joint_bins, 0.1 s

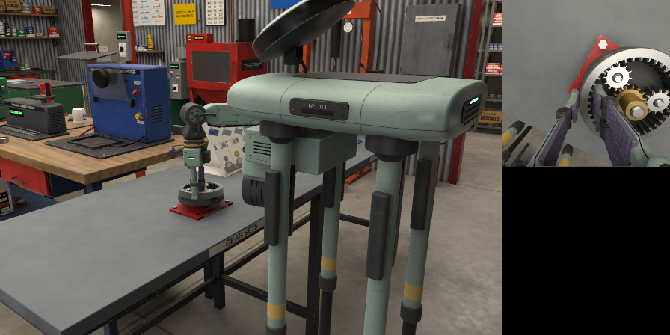R joints 80 108 -67 135 -58 92 29, 516 -25 916, -4 4 -100, 50 -86 -6, 19. Torso joints 584. Base. Camera -379 882 1379, 57 -77 -29, -80 -60 0

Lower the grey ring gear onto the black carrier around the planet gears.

126 131 126 131 124 127 132 0 128 128 128 128
